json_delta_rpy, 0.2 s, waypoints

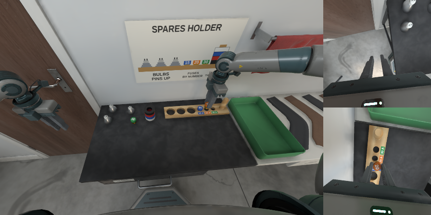R 586 -305 888, 0 0 -100, -100 -2 0, 30. L 467 445 913, 1 -1 -100, -4 -100 1, 26. Base. Head -4 50. Camera 132 -5 1421, 64 -4 -77, -7 -100 0

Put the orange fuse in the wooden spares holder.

{"right": {"position": {"x": 8.1, "y": -27.0, "z": -7.7}, "rotation": {"roll": -0.2, "pitch": -0.2, "yaw": -0.1}, "grip": 0.21}, "left": {"position": {"x": 0.1, "y": 0.2, "z": -0.1}}}
